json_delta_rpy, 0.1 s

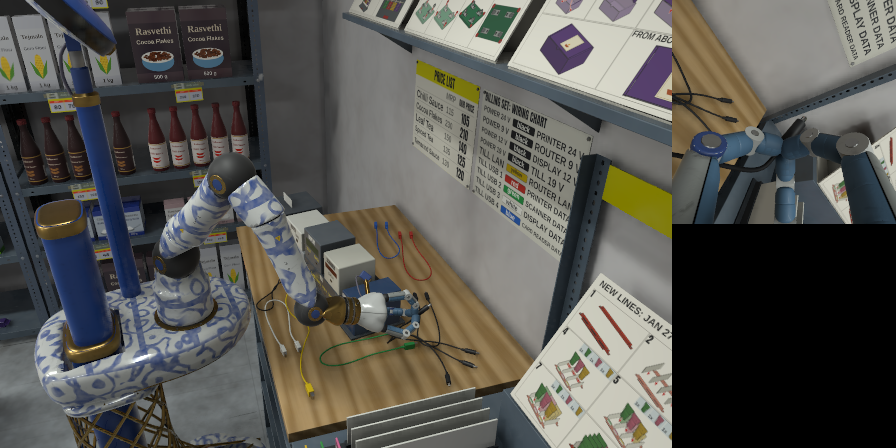R 525 -362 1043, 95 -18 -24, -4 -87 50, 1, tips 0 -9 133, 5 3 131, -8 6 133. Base. Camera -40 -1182 1790, 36 81 -46, 91 -42 -2

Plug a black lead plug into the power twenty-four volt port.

{"arm": {"position": {"x": 3.5, "y": 1.7, "z": 22.4}, "rotation": {"roll": -0.2, "pitch": -0.9, "yaw": 0.7}}}
